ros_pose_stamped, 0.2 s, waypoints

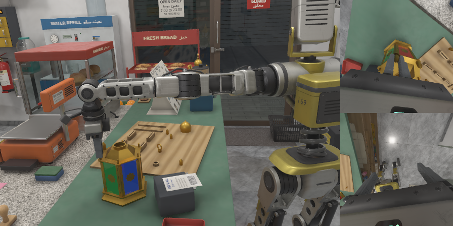R 388 -217 416, 0 0 -100, 0 -100 0, 110. L -44 780 178, 1 0 -100, 100 -4 1, 13. Base. Camera -899 686 603, 93 -16 -34, -18 -98 -5
right_pose: {position: {x: 0.3883, y: -0.2169, z: 0.4159}, orientation: {x: -1.000, y: 0.000, z: 0.000, w: 0.001}}
right_gripper: {position: 0.1100}
left_pose: {position: {x: -0.0436, y: 0.7803, z: 0.1780}, orientation: {x: 0.721, y: 0.693, z: 0.001, w: 0.004}}
left_gripper: {position: 0.0131}
base: {forward: 0.0000, left: 0.0000, turn_left: 0.000}

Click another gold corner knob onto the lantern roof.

left_pose: {position: {x: -0.0436, y: 0.7803, z: 0.1720}, orientation: {x: 0.721, y: 0.693, z: 0.001, w: 0.003}}
left_gripper: {position: 0.0000}
base: {forward: -0.0002, left: 0.0000, turn_left: 0.000}
